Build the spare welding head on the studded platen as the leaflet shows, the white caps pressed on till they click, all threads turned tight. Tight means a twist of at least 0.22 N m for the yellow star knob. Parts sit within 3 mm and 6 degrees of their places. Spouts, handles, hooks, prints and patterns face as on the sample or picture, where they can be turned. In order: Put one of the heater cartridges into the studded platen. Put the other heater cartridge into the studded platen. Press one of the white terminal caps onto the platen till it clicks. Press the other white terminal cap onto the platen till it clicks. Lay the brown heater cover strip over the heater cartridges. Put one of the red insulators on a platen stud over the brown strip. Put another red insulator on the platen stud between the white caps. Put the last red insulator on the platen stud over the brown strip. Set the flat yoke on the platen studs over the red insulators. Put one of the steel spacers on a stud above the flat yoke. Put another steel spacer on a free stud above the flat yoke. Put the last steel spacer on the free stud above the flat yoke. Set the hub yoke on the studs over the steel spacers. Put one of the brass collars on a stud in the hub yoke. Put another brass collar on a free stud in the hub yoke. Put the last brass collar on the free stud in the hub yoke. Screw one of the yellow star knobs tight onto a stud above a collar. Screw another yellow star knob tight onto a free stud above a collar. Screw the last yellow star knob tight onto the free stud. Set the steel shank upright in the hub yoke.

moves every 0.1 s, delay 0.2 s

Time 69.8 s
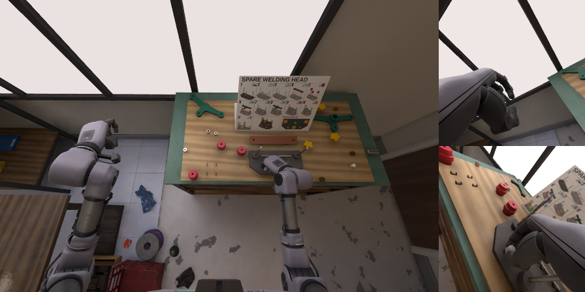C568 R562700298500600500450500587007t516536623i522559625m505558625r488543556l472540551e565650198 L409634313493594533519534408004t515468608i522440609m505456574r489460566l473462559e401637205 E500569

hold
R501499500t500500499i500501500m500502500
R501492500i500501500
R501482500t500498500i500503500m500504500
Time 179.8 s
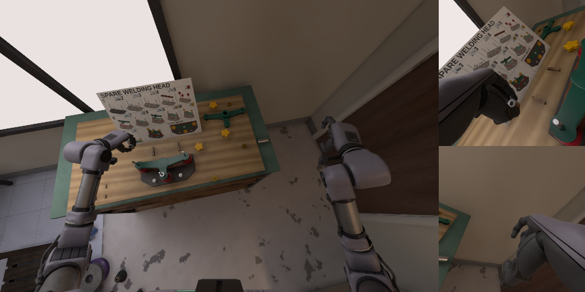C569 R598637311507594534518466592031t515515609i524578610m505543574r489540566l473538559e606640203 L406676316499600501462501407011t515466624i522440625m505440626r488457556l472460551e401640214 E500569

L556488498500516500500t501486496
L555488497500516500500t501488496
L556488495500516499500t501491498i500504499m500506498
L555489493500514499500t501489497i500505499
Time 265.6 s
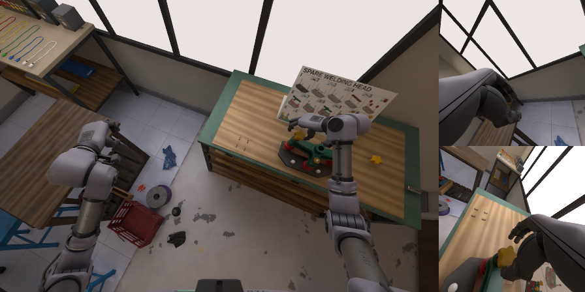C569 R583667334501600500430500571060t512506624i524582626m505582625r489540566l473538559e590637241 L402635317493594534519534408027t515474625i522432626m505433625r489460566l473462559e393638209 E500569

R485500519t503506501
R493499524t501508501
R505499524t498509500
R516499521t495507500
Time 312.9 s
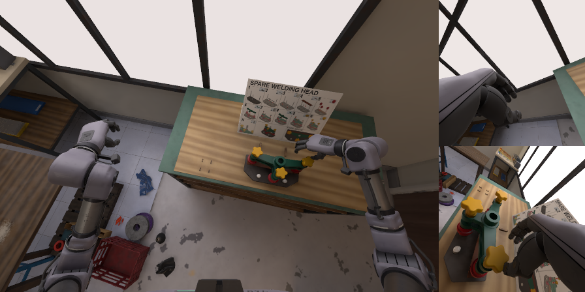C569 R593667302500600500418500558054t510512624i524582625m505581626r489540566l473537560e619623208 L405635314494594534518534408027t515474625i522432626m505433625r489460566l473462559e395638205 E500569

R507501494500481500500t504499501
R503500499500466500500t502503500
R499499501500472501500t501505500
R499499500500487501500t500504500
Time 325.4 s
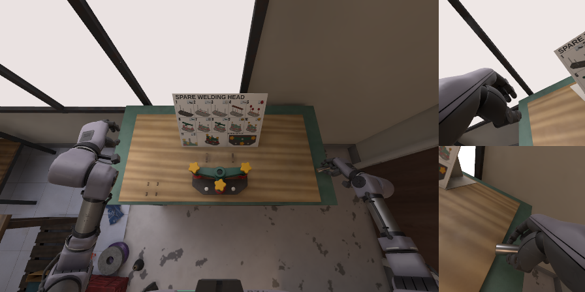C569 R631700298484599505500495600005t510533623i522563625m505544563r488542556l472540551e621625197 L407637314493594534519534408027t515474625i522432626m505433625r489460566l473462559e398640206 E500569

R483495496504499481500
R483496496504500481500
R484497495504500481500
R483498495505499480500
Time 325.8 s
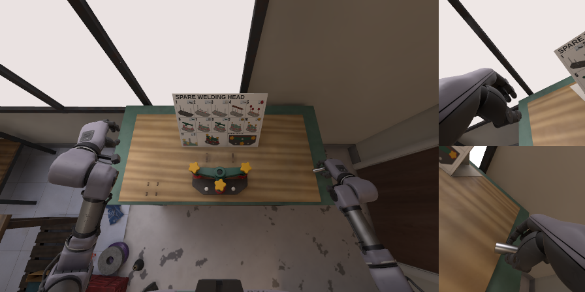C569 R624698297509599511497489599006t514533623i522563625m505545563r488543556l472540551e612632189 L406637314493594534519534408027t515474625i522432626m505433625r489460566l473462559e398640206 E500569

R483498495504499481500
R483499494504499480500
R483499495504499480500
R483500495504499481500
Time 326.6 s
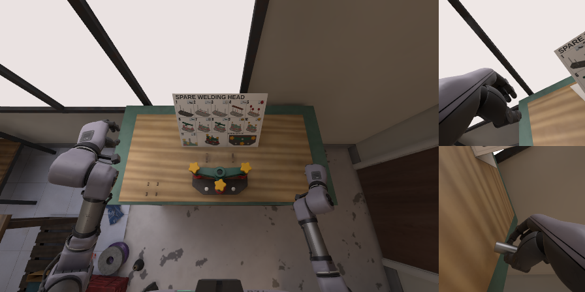C569 R612697293558578522488482598007t515532623i522563625m505545563r488543556l472540551e581646180 L407637314493594534519534408027t515474625i522432626m505433625r489460566l473462559e398640206 E500569

R483504494504499480500
R483506494504499481500
R484510496503499486500
R488514498502499491500
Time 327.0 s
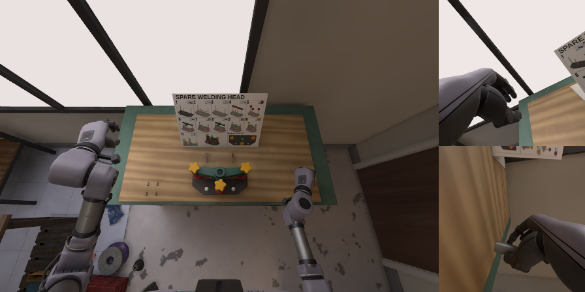C569 R606697290577558526482481596007t515532623i522563625m505545563r488543556l472540551e573647178 L407637314493594534519534408027t515474625i522432626m505433625r489460566l473462559e398640206 E500569

R493512499
hold
hold
hold
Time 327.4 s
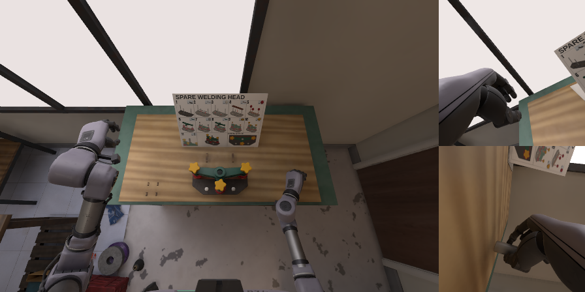C569 R602702289583548528479481596007t515532623i522563625m505545563r488543556l472540551e571648180 L407637314493594534519534408027t515474625i522432626m505433625r489460566l473462559e398640206 E500569

R500500500
hold
R500501500499500498500
R499503501497500496500
R498505502496500495500
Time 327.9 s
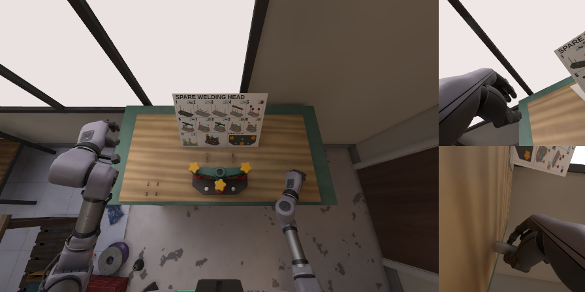C569 R602702289583548528479481596007t515532623i522563625m505545563r488543556l472540551e571648180 L407637314493594534519534408027t515474625i522432626m505433625r489460566l473462559e398640206 E500569

R498505502496500496500
hold
R500501500499500499500
hold
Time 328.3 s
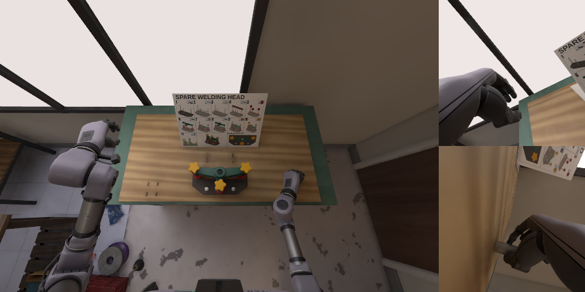C569 R601704290586545526478487597007t515532623i522563625m505545563r488543556l472540551e569649182 L407637314493594534519534408027t515474625i522432626m505433625r489460566l473462559e398640206 E500569

hold
hold
R501501500t506527489i498473487
Rt502510497i499490497
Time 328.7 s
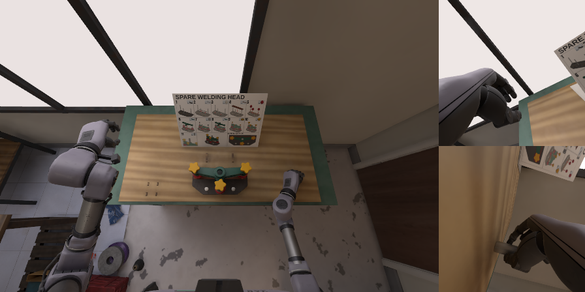C569 R601704290586544526478487597007t515532623i522563625m505545563r488543556l472540551e569649182 L407637314493594534519534408027t515474625i522432626m505433625r489460566l473462559e398640206 E500569

R500501500t501500500i500501500
Rt501499500
Rt501499500
Rt501499500i500500499
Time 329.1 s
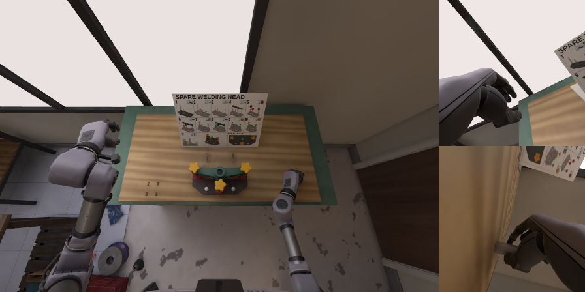C569 R601704290586544526478487597010t514531624i522566625m505545563r488543556l472540551e569649182 L407637314493594534519534408027t515474625i522432626m505433625r489460566l473462559e398640206 E500569

Rt500497500i500502500
Rt500491500i500507500m500499503r500499503l500499502
Rt500488500i501511500m500498507r500499505l501498505
Rt500491500i501508500m500498507r500499505l501498506
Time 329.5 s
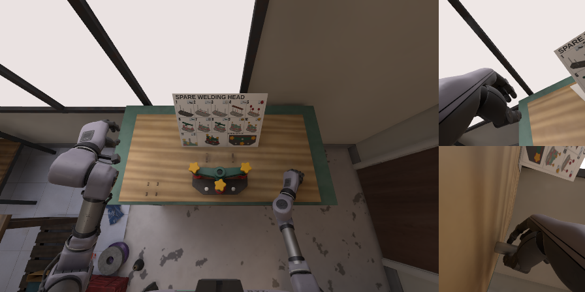C569 R601704290586544526478487597014t515527624i522568625m505545563r488543557l472540551e569649182 L407637314493594534519534408027t515474625i522432626m505433625r489460566l473462559e398640206 E500569

Ri500503500m500499507r500499505l500498505
Ri500499501m500500505r500499504l500499504
Rt500500501r500498504
Rl500500502
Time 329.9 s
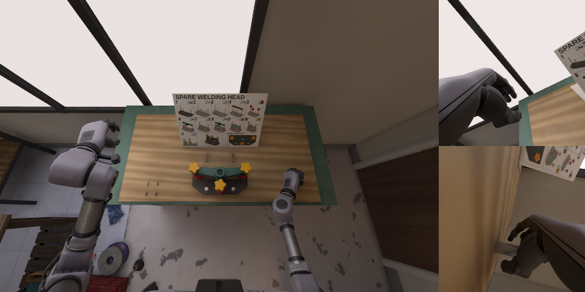C569 R601704290586544526478487597026t515518624i523575625m505543572r489541563l473537558e569649182 L407637314493594534519534408027t515474625i522432626m505433625r489460566l473462559e398640206 E500569

Rm500500501
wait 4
R497498499
R494495498
R491492497
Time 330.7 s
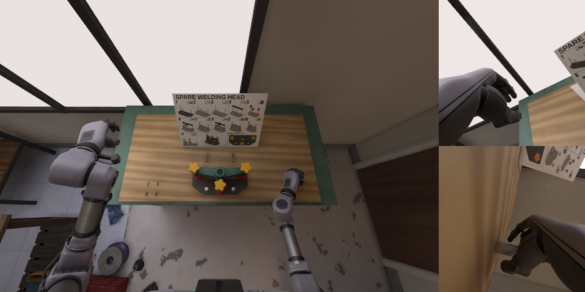C569 R601704290586544526478487597025t515518625i523574626m505543574r489540566l473537559e568649182 L407637314493594534519534408027t515474625i522432626m505433625r489460566l473462559e398640206 E500569

R490488497
R492480497
R494473498
R498474499
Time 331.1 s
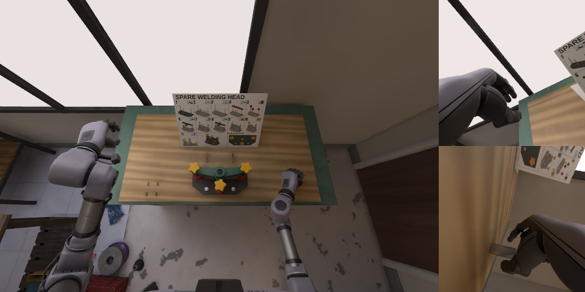C569 R597699289586545526478487597025t515518625i523574626m505543574r489540566l473537559e565649178 L407637314493594534519534408027t515474625i522432626m505433625r489460566l473462559e398640206 E500569

R500482500
R501491501
R501497501
hold
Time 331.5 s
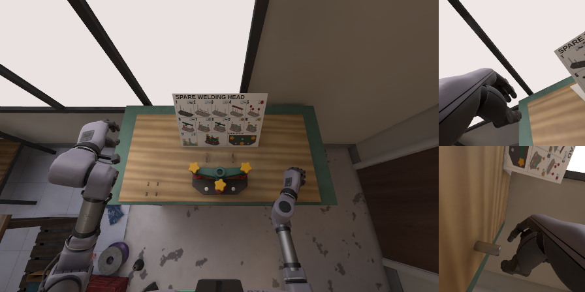C569 R597691288586545526478487597025t515518625i523574626m505543574r489540566l473537559e563648176 L407637314493594534519534408027t515474625i522432626m505433625r489460566l473462559e398640206 E500569

hold
Rt500499500i500502500m500500501
Rt500493501i501509501m500501512
Rt500482501i502520501m500511532
Rt500474499i502523500m500540547
Rt501476497i502521497m500559537
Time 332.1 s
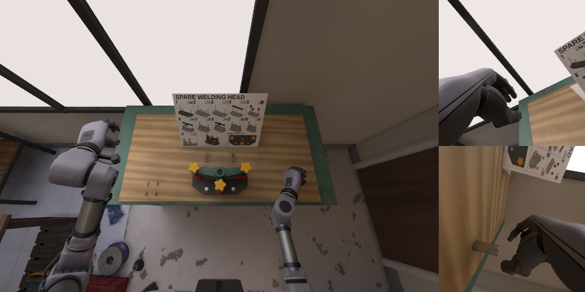C569 R597691289586544526478487597031t515515625i523580627m505543581r489540566l473537559e563648176 L407637314493594534519534408027t515474625i522432626m505433625r489460566l473462559e398640206 E500569

Ri501512497m500545518
Rm500526502
Rm500511500
hold
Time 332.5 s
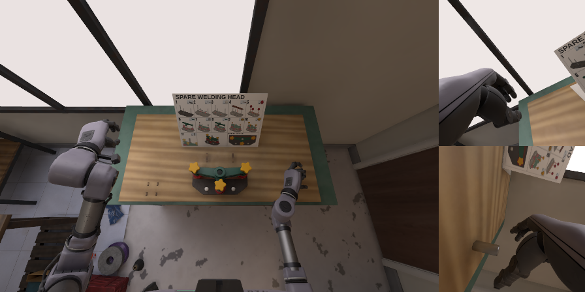C569 R597691289586544526478487597095t515489623i526602626m505598625r489540566l473537559e563648176 L407637314493594534519534408027t515474625i522432626m505433625r489460566l473462559e398640206 E500569

Rt500505501i500501499m500498500
R500494500499499503500t500510502i500498500m500492500
R501487500497499507500t499512501i499495500m500489500
R502482500495499512500t499512500i499493499m500489500
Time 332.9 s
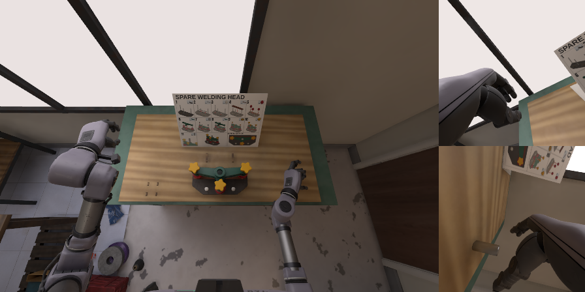C569 R597691289586545526478487597096t516490623i525601626m505603625r489540566l473537559e563648176 L407637314493594534519534408027t515474625i522432626m505433625r489460566l473462559e398640206 E500569

R503482500494499516500t500511500m500489500
R503483501494499518500t500511500m500489500
R503485501493498518500t500511500i500497499m500489500
R504485502493498519500t500512500i499493500m500489500
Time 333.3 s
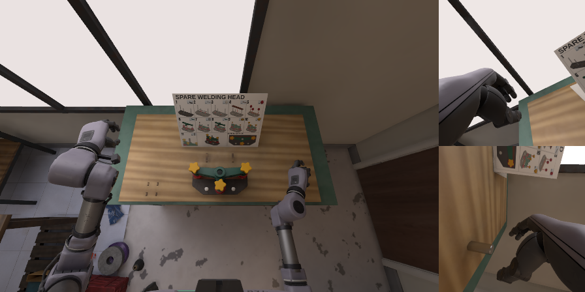C569 R598684289575561524478490597070t515505624i525592626m505589625r489540566l473537559e562648175 L406637314493594534519534408027t515474625i522432626m505433625r489460566l473462559e398640206 E500569

R505486502493498519500t500511500i499490500m500489500
R507490503493498519500t500508500i499489500m500495500
R509498504493498519500t500502500i499489500m500495500
R510505504493499519500t500502500i499490500
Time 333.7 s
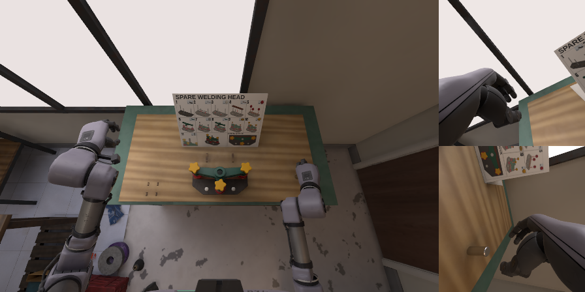C569 R599679289556581519477493597046t515519624i524584626m505575625r489540566l473537559e576647178 L407637314493594534519534408027t515474625i522432626m505433625r489460566l473462559e398640206 E500569

R510509503493499519500i500495500
R509511503493499519500t500501500i500499500
R508512502493498519500t500508499i500496499m500496499r500501499l500500499
R507513503493498519500t500501500i500498500m500499500r500500501l500501500
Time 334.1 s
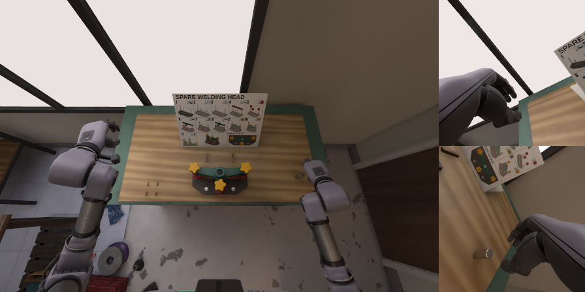C569 R602682290533594511476497597036t515521624i523573626m505572625r489540566l473537559e600638182 L407637314493594534519534408027t515474625i522432626m505433625r489460566l473462559e398640206 E500569

R507513502493498518500m500501500r500500501l500500501
R505514502495499515500r500500501l500500501
R504516502497499511500t500498500m500501500
R501513501498500506500
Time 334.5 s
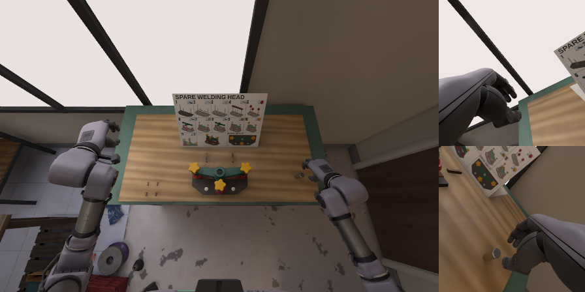C569 R604687291508600502474500597033t515523624i523572625m505571625r489540566l473538560e615628187 L407637314493594534519534408027t515474625i522432626m505433625r489460566l473462559e398640206 E500569

R500507500
hold
hold
R497503499
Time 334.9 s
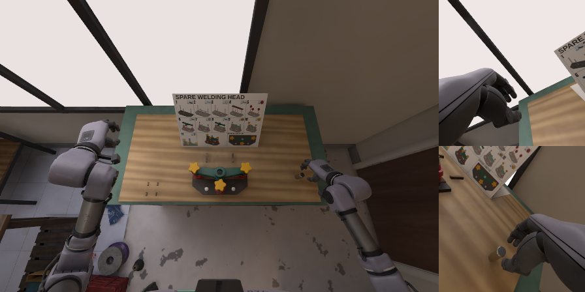C569 R604691291500600500474500597035t515522624i523572626m505572625r489540566l473538560e615629188 L407637314493594534519534408027t515474625i522432626m505433625r489460566l473462559e398640206 E500569

R494507498
R493514497
R494518498t500502500i500498500m500499500
R496516499t500505500i499494500m500495500
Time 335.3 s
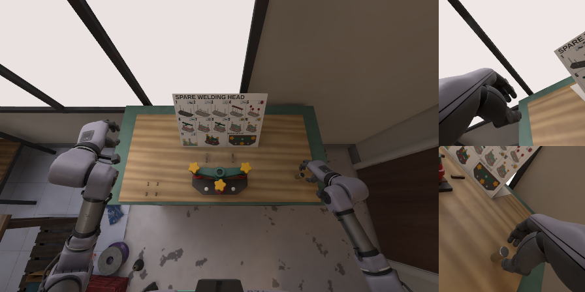C569 R602694290500600500474500597035t515522624i523572626m505572625r489540566l473538560e612632187 L406637314493594534519534408027t515474625i522432626m505433625r489460566l473462559e398640206 E500569

R498510500
R501505500t500504500i499494500m500495500
Rt500504500i499494500m500495500
Rt500504500i499494500m500495500
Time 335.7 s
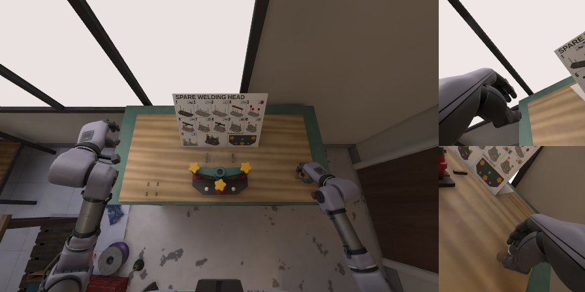C569 R601699290500600500474500597025t515527624i522566626m505567625r489540566l473538560e607635188 L407637314493594534519534408027t515474625i522432626m505433625r489460566l473462559e398640206 E500569

Rt500504500i499494500m500495500
Rt500499500i500499499m500495500
Rt500504499i500496498m500499499l500500499
Rt501512497i499493498m500496498r500500498l500500498
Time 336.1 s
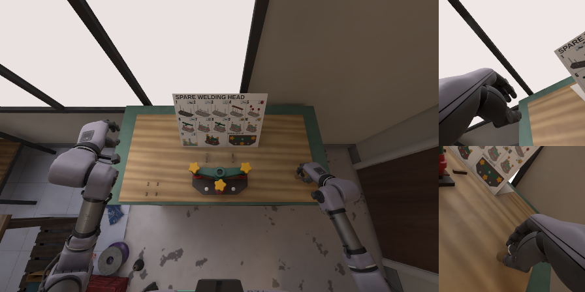C569 R601699290500600500474500597019t515528625i522562626m505562626r489540566l473538560e607635188 L407637314493594534519534408027t515474625i522432626m505433625r489460566l473462559e398640206 E500569

Rt501516495i499492498m500496497r500500497l500500497
Rm500495498
Rt502514496i499491497m500494498r500500497l500500498
R500499500r500500497l500500498
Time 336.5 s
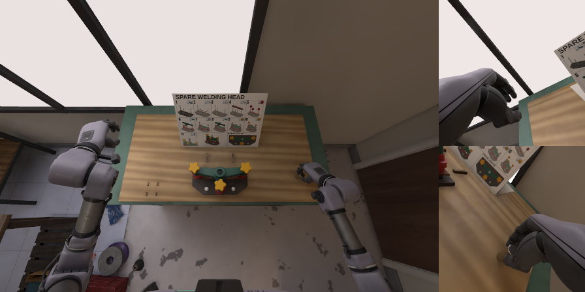C569 R601699290500600500474500597016t515530624i522561626m505562625r489540564l473538557e607635188 L407637314493594534519534408027t515474625i522432626m505433625r489460566l473462559e398640206 E500569

R500494500l500500498
R499487500500499500500r500500497l500500498
R497478500501495500500t501515496m500494497l500500498
R494471499501491501500t501514496r500501497l500501498
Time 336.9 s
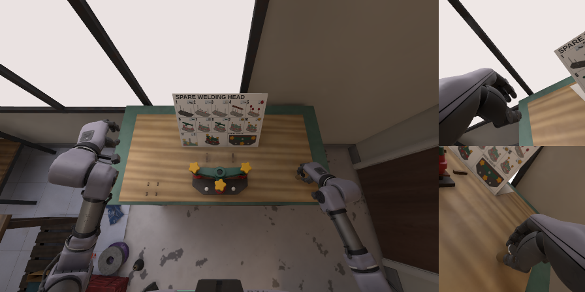C569 R601697290500600500474500597016t515530624i522561626m505562625r489540560l473538555e609634187 L407637314493594534519534408027t515474625i522432626m505433625r489460566l473462559e398640206 E500569

R488468498500487501500t502516495i499490497m500493497l500501498
R484471498500486501500t502518495i499489497m500492497r500501498l500501498
R486488498500488501500t502520493i499488496r500501498
R492505498500493501500t502520494l500501499
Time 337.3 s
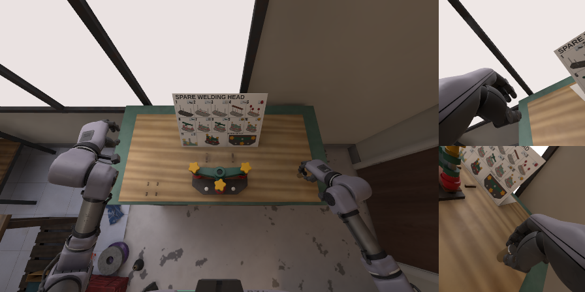C569 R597685290500600501459499591016t515530624i522561626m505561625r488541557l473539552e619625188 L407637314493594534519534408027t515474625i522432626m505433625r489460566l473462559e398640206 E500569

R496509499m500491496r500501499l500501499
R499504500500499500500
hold
hold
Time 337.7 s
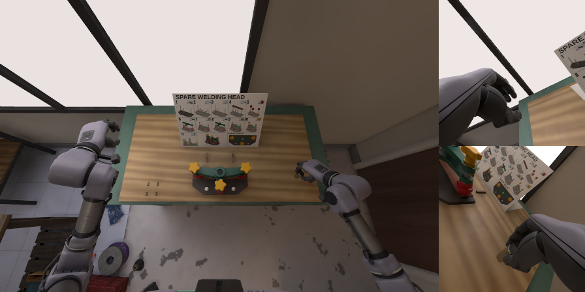C569 R594687289499600501453499588016t515530624i522560626m505561625r488542556l472540551e617627188 L406637314493594534519534408027t515474625i522432626m505433625r489460566l473462559e398640206 E500569

B499501501
B494506505
B485515513
B473525522
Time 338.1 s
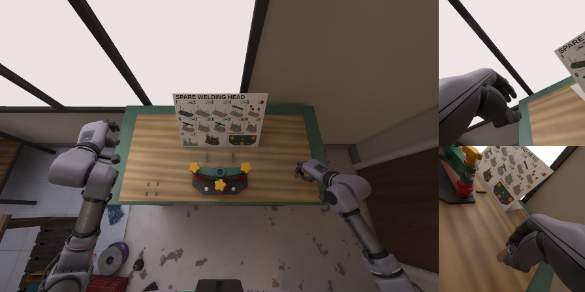C569 R594687289499600501452499588016t514530624i522560626m505561625r488542556l472540551e617627188 L406637314493594534519534408027t515474625i522432626m505433625r489460566l473462559e397640205 E500569

B463534530
B457539535
B454542537
B454541537
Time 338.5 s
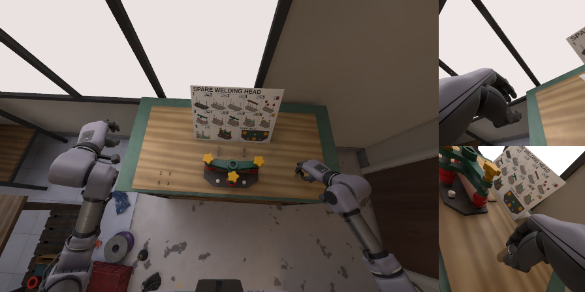C569 R589686285499600500450499586016t515530624i522560626m505561625r488542556l472540551e615626186 L400636304492594533522534409027t515474625i522432626m505433625r489460566l473462559e395639196 E500569

B457538535
B465532529
B474524521
B486513512
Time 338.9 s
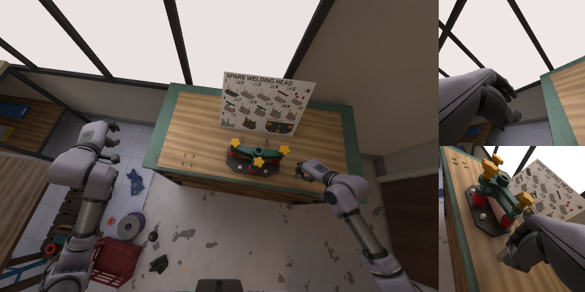C570 R586686283499600500451499587016t515530624i522560626m505561625r488542556l472540551e612626184 L398636305493594533520534408027t515474625i522432626m505433625r489460566l473462559e392638197 E500569

hold
hold
hold
hold
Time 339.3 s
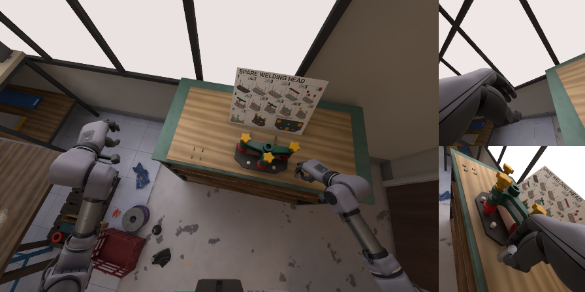C569 R594690291499600501453499588016t515530624i522560626m505561625r488542556l472540551e616630190 L405640317493594534518534408027t515474625i522432626m505433625r489460566l473462559e396643208 E500569

hold
hold
R498487501t504520493r500501500l500501500
R495474504
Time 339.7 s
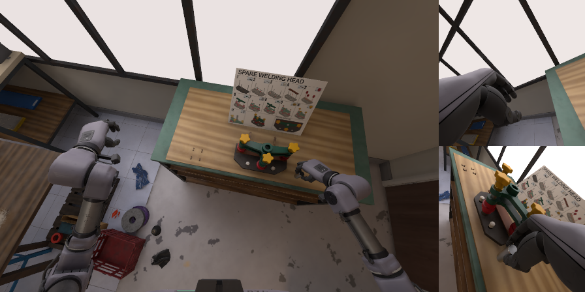C568 R596689293499600501453499588016t515530624i522560626m505561625r488542556l472540551e618629192 L408639318493594534519534408027t515474625i522432626m505433625r489460566l473462559e399642209 E500569

R488461510500498500500
R479455516500497500500
R470457522500497500500
R464461527500497500500
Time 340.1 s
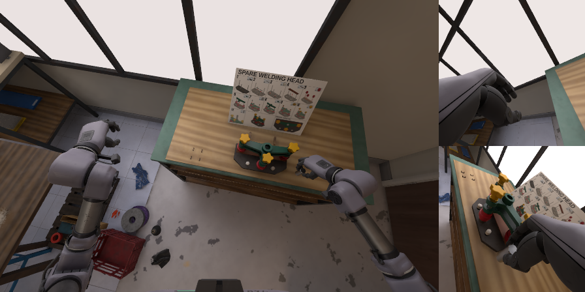C568 R591675296499600501451499587015t516530624i522561626m505561625r488543556l472541551e623625196 L408639318493594534519534408027t515474625i522432626m505433625r489460566l473462559e399642209 E500569

R460469530500497501500t501519494
R457473533500497501500
R456479533500497500500
R455484533500497500500
